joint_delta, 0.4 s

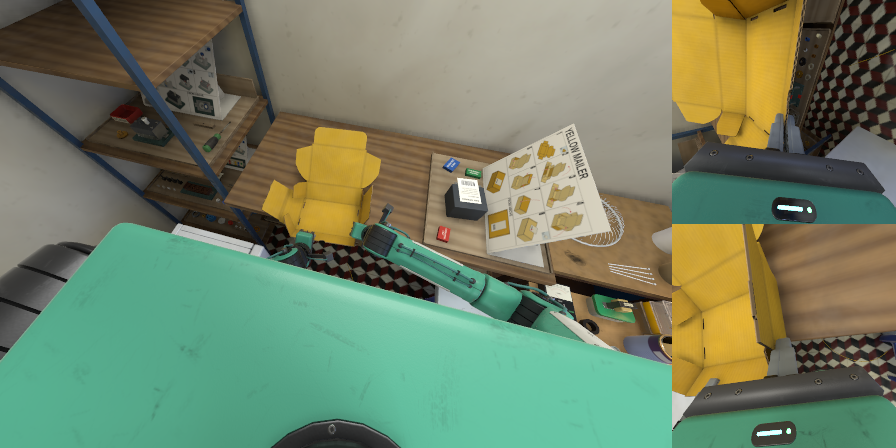R joints 32 23 -77 106 9 -69 82, 488 21 70, 51 25 -82, 5 -96 -26, 0. L joints -12 31 -39 118 -24 -59 -31, 425 190 44, 73 2 -69, -69 -2 -73, 3. Torso joints 804. Base. Head 15 61. Camera 116 18 777, 46 12 -88, 26 -97 0

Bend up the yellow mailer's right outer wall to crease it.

R507479503487520491493500 L508509492501530497481497 B500500500 E500500
